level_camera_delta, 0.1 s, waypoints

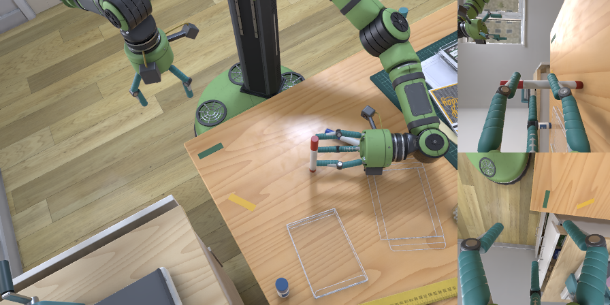R -240 661 537, 0 100 0, 92 0 -40, 102. L 83 804 437, -100 2 6, 5 87 49, 54. Camera 1636, -14 87 48, 99 16 0

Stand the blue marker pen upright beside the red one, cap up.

R500500500 L532498509493506478500
